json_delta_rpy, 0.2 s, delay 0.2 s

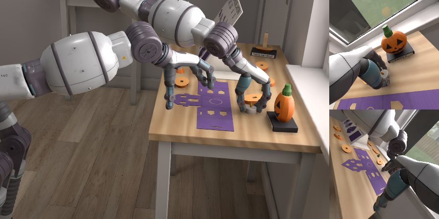R 719 -167 111, 24 14 -96, 72 64 28, 119, tips 21 -14 152, 30 130 154, 6 130 154. L 926 -34 23, 2 0 -100, -96 -27 -2, 31, tips 21 -31 153, 30 -83 155, 6 -83 155. Base. Camera 731 -1394 635, -6 90 -43, 100 9 5

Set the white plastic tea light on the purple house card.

{"left": {"grip": 0.13, "thumb": {"thumb_x": -0.1, "thumb_y": 1.8, "thumb_z": 0.8}, "index": {"index_x": 0.0, "index_y": -1.6, "index_z": 0.8}}}
